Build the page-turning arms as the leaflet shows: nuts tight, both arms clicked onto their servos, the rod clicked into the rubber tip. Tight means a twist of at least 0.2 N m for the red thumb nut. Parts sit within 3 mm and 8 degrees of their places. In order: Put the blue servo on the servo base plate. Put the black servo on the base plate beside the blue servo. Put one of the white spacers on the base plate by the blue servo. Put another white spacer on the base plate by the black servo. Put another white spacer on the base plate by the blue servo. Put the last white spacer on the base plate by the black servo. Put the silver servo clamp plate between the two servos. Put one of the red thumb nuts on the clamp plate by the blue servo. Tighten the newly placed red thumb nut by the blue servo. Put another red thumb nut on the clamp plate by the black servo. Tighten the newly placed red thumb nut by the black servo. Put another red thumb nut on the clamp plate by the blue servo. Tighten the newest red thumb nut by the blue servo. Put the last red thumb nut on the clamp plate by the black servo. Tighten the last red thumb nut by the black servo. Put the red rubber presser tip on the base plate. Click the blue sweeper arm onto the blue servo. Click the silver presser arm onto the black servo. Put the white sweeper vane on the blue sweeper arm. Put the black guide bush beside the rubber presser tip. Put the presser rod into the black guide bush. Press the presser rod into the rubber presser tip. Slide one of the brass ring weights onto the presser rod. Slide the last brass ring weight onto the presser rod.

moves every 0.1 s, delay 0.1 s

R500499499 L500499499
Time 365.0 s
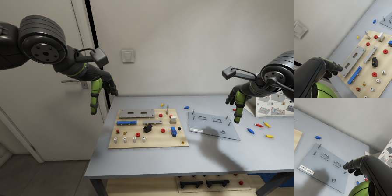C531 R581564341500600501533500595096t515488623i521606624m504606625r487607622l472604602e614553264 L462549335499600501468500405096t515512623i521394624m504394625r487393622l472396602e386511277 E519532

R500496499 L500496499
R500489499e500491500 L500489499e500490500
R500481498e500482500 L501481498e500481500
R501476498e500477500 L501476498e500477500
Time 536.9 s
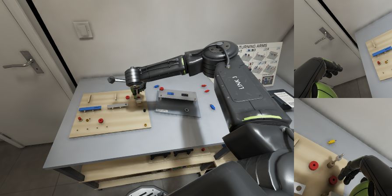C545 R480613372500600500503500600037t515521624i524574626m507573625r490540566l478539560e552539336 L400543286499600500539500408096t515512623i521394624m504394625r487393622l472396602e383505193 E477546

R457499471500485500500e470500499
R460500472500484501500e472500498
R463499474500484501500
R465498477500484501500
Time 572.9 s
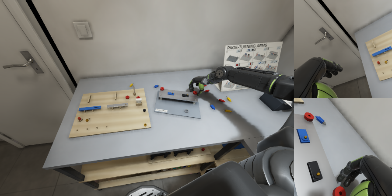C545 R573622392499600500452500588037t512519624i524572625m505571625r490541559l478541553e610549305 L400543286499600500539500408096t515512623i521394624m504394625r487393622l472396602e382505193 E477546

Rt501502500r500500502l500500503
Rl500500502
Rr500500502
Rr500500502
Rr500500502l500500501
Rr500500502
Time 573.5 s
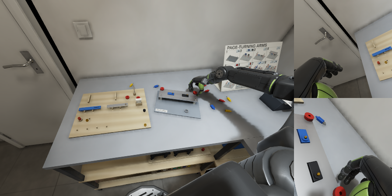C545 R573622392499600500452500588039t515519624i524574625m506573625r490541564l478540558e610549305 L400543286499600500539500408096t515512623i521394624m504394625r487393622l472396602e382505193 E477546

Rr500500502
hold
R500499498r500499501l501499501
R502499496
R503499494t500504500i500496500m501495500
R502499495
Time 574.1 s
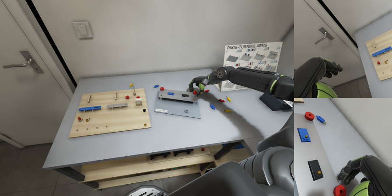C545 R574622391499600500453500588039t515519624i524573625m506573625r490540566l479539560e611549304 L400543286499600500539500408096t515512623i521394624m504394625r487393622l472396602e382505193 E477546

Rt500504500i500496500m500495500
Rt500503500i500496500m500495500
Rt499503500i500496500m500495500
Rt499503500i500496500m500495500
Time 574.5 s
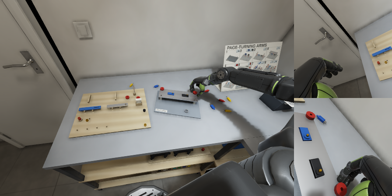C545 R574622390499600500452500588028t516524624i524568625m506567625r490540566l479539560e612549303 L400543286499600500539500408096t515512623i521394624m504394625r487393622l472396602e382505193 E477546

Rt500503500i500496500m500500499
Rt500504500i500496500m500501499
Rt500504500i500496500
Rt500502500i499499500m500498500
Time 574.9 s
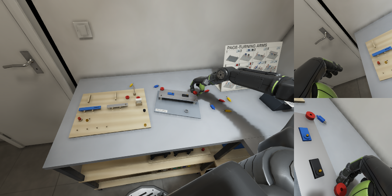C545 R574622390499600500452500588023t515527624i524564625m507566625r490540566l479539560e612549303 L400543286499600500539500408096t515512623i521394624m504394625r487393622l472396602e382505193 E477546

Rt501512497i498494498m499492498r500501498l500501498
Rt502522492i498489496m499487496r500500497l501500497
Rt502519493m499489496
Rt502519493r500500497l501500497
R500498499t502517494i498491497r500500497
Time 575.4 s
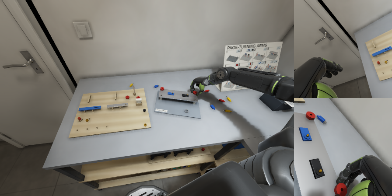C545 R574622390499600500452500588017t515532623i524563625m506564625r490540564l479539557e612549303 L400543286499600500539500408096t515512623i521394624m504394625r487393622l472396602e382505193 E477546

R500498499500504500500l500500498
R499498500500509500500t501516494r500500497l500500498
R499498500500513500500
R499498501500515500500t502517494r500500497l500501498
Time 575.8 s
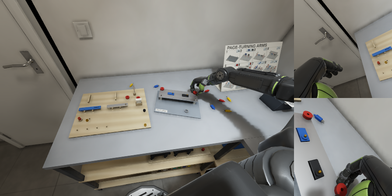C545 R574622390499600500460500592017t514531623i523562625m505564625r491540560l479539554e612549303 L400543286499600500539500408096t515512623i521394624m504394625r487393622l472396602e382505193 E477546

R500498501500514500500r499501498l500501498
R500498501500511499500t505521493i499490497m500490496
R500498501t506524491i498489496m500488495r500501499l500501499
R500498501501502500500t507527489i498488496m500487494r500501499l500501499
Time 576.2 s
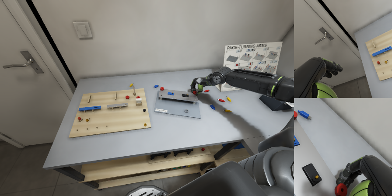C545 R574622390500600500476500597016t512531623i524561625m505563625r490541558l479540552e612549303 L400543286499600500539500408096t515512623i521394624m504394625r487393622l472396602e382505193 E477546

Rt508527489
Rr500501499l500501499
R500498501500501500500r500501499
R500498501500504500500
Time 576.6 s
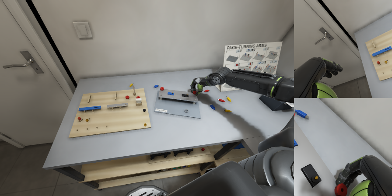C545 R574622390500600500478500598015t512531623i525561624m506563624r490542557l478542551e612549303 L400543286499600500539500408096t515512623i521394624m504394625r487393622l472396602e382505193 E477546

R499498501500507500500
R499498501500511500500
R499498502500514500500t510527489r499501499
R499498502500513500500e497497505
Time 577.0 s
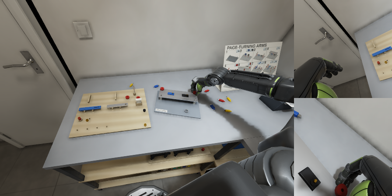C545 R574622390499600500491500600015t510531623i525560624m506563624r490542556l478542551e612549303 L400543286499600500539500408096t515512623i521394624m504394625r487393622l472396602e382505193 E477546

R500498502500510500500
Rt513527489
hold
hold
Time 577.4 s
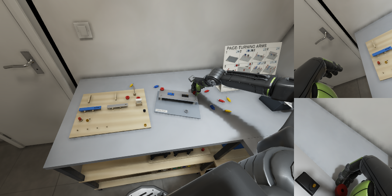C545 R574623391499600500502500600015t510531623i525560624m506563624r490543556l478542551e611549305 L400543286499600500540500408096t515512623i521394624m504394625r487393622l472396602e382505193 E477546

R499498502501510500500t514528489
R499498502501517500500
R499498502500513500500
Rt515528488
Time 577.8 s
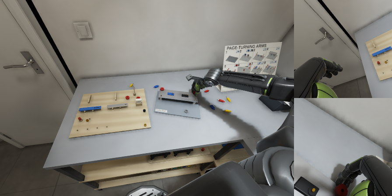C545 R574623391499600500516500599015t510531623i525559624m506563624r490543556l478542551e610549306 L400543286499600500540500408096t515512623i521394624m504394625r487393622l472396602e382505193 E477546

hold
hold
R499498502500508500500t516529488i496489496
R499497502500515500500
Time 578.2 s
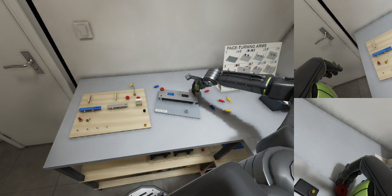C545 R574623391499600500519500598015t511531623i525559624m506563624r490543556l478542551e609549306 L400543286499600500539500408096t515512623i521394624m504394625r487393622l472396602e382505193 E477546

R499497502500511499500
hold
R500498502501502500500
hold
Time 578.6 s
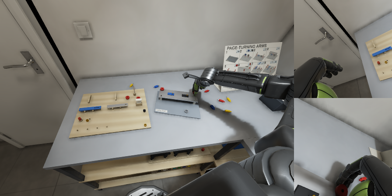C545 R574623391500600500531500595016t512530623i523560625m506563624r490543556l478542551e608549308 L400543286499600500539500408096t515512623i521394624m504394625r487393622l472396602e382505193 E477546

Rt515529487i498489495
R500498502500502500500
R499498502500508500500
R499498502500514500500e492496510 Le501500500
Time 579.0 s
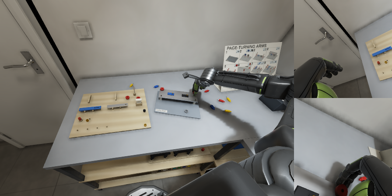C545 R574623391500600500533500594016t513530623i524560624m506563624r490543556l478542551e608549308 L400543286499600500539500408096t515512623i521394624m504394625r487393622l472396602e382505193 E477546

R499497502500511500500
Rt502526489i498488496m499482492
Rt491510497m500487495
Ri499489497
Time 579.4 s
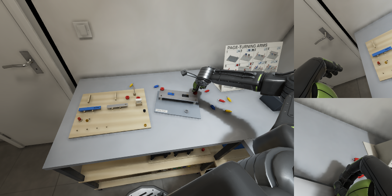C545 R574623391500600500544500590000t527550616i522556623m505557623r490543556l478542551e605548310 L400543286499600500539500408096t515512623i521394624m504394625r487393622l472396602e382505192 E477546

R498498495t492507498
Rt491501501i500492498m500492497
R498498495t490497502i500494498m500493498
R498496495t490494503i500495499m500495499
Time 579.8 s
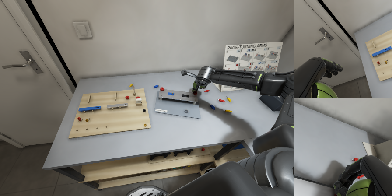C545 R574622392500600501545499590000t527550618i523557625m506558624r490543556l478542551e605548310 L400543286499600500539500408096t515512623i521394624m504394625r487393622l472396602e382505192 E477546

R498493495t493492504i499496499m499496499
R498489495t492489505i500499500m499499499r500499502l500499501
R498488495t491483505i500506500m500505499r500498506l501499503
R499494496499500500500t491480504i501511501m500509500r500498509l501498506
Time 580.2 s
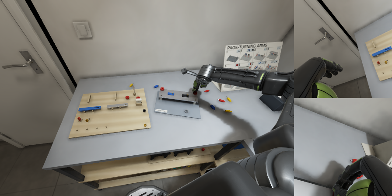C545 R574619391500600500545500590003t520540623i523557625m506559625r490541558l478541552e606547310 L400543286499600500539500408096t515512623i521394624m504394625r487393622l472396602e382505192 E477546

Rt495486502m500509501
Rm500506501l500499502
Rt498497500i500502500r500500502l500500502
hold
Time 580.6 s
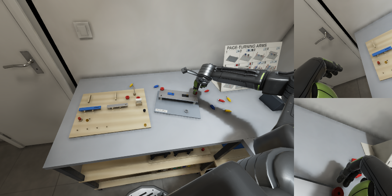C545 R574619391500600500545500589026t516526625i524567626m506568626r490540565l478540556e606547310 L400543286499600500539500408096t515512623i521394624m504394625r487393622l472396602e382505193 E477546

hold
R500490499l500500502
R500482499
R499479499
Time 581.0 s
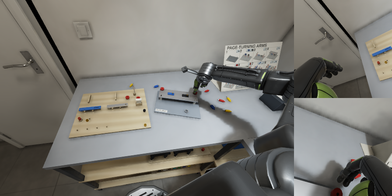C545 R574616391500600500545500590027t515526624i524568626m506568626r490540566l478540559e606547310 L400543286499600500539500408096t515512623i521394624m504394625r487393622l472396602e382505193 E477546

R498480499l501499501
R496481499
R493482499
R486485499500498500500
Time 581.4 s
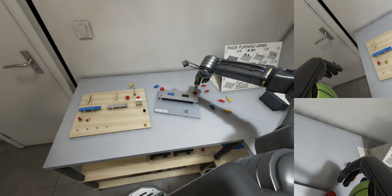C545 R572608391500600500544500590027t515526624i524568626m506568626r490540566l479539560e607546309 L400543286499600500539500408096t515512623i521394624m504394625r487393622l472396602e382505193 E477546

R480488499500494500500t500499500i500501500m500501500
R473492498500489500500
R468495498500486500500i500502500
R465497498500485500500t500499500
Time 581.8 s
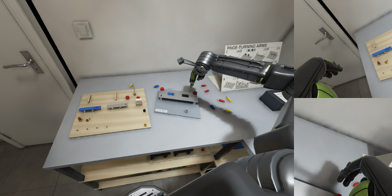C545 R563604391500600500534500594029t515525624i524568626m506569626r490540566l479539560e606544310 L400543286499600500539500408096t515512623i521394624m504394625r487393622l472396602e382505193 E477546

R463498498500485500500t500499500m500501500e490495510
R460499498500484500500e488495512
R458499498500484500500t500498500i500501500m500502500e486496513
R455500498500485501500e483498515
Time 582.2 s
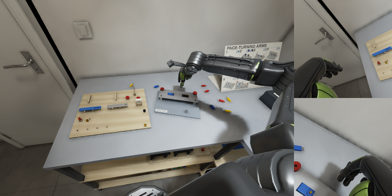C545 R546604390500600500510500599031t515524624i524570626m506570626r490540566l479539560e601543315 L400543286499600500540500408096t515512623i521394624m504394625r487393622l472396602e382505193 E477546

R452498498500485501500i500501500e479496517
R450499498500484500500i500501500
R448499498501484500500t500499500i500501500m500501500
R446499497501485501500
